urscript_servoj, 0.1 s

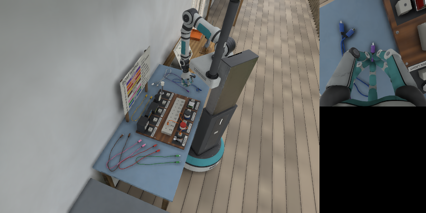R joints -15 68 120 1 11 -39, 299 67 874, -31 -8 -95, 57 79 -25, 13, tips 0 -16 143, 13 -4 142, 9 12 142, -8 11 142, -12 -4 142. Torso joints 954. Base. Camera -788 1059 2196, 55 -35 -76, -49 -87 4
servoj([-0.2660, 1.1831, 2.0903, 0.0222, 0.1911, -0.6769])
rq_move(234)
set_thumb([0.000, -0.016, 0.143])
set_index([0.013, -0.004, 0.142])
set_middle([0.009, 0.012, 0.142])
set_ring([-0.008, 0.011, 0.142])
set_little([-0.012, -0.004, 0.142])
set_torso([0.954])
set_base([0.000, 0.000, 0.0000])

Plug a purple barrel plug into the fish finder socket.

servoj([-0.2567, 1.2287, 1.9482, 0.0383, 0.4344, -0.8658])
rq_move(221)
set_thumb([0.000, -0.022, 0.146])
set_index([0.021, -0.007, 0.146])
set_middle([0.013, 0.018, 0.146])
set_ring([-0.013, 0.017, 0.146])
set_little([-0.020, -0.006, 0.146])
